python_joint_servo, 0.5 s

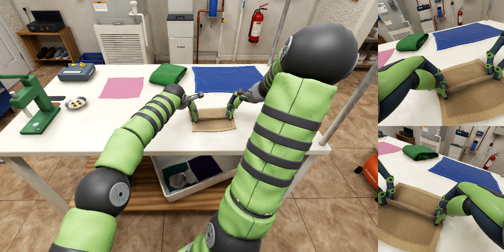R joints 40 3 -25 114 56 29 -69, 373 -679 658, 19 24 -95, 78 -63 0, 4, tips 15 28 146, 23 44 145, 6 48 143. L joints -54 83 18 33 -32 42 37, 474 -551 659, -21 -27 -94, -78 63 -1, 2, tips 15 -28 146, 25 -44 144, 6 -47 144. Torso joints 337. Camera 29 -62 1235, 51 -52 -69, -71 -70 0
right.servo_j([0.704, 0.059, -0.443, 1.982, 0.969, 0.513, -1.203])
right.gripper.move(0.004)
right.move_thumb(0.015, 0.028, 0.146)
right.move_index(0.023, 0.044, 0.145)
right.move_middle(0.006, 0.048, 0.143)
left.servo_j([-0.950, 1.456, 0.308, 0.568, -0.552, 0.736, 0.642])
left.gripper.move(0.002)
left.move_thumb(0.015, -0.028, 0.146)
left.move_index(0.025, -0.044, 0.144)
left.move_middle(0.006, -0.047, 0.144)
torso.move(0.337)

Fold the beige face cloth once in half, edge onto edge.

right.servo_j([0.693, 0.023, -0.445, 1.982, 0.899, 0.520, -1.134])
right.gripper.move(0.000)
right.move_thumb(0.016, 0.045, 0.145)
right.move_index(0.020, 0.033, 0.139)
right.move_middle(0.006, 0.044, 0.141)
left.servo_j([-0.952, 1.421, 0.306, 0.600, -0.551, 0.743, 0.651])
left.gripper.move(0.000)
left.move_thumb(0.016, -0.046, 0.145)
left.move_index(0.020, -0.034, 0.139)
left.move_middle(0.006, -0.042, 0.141)
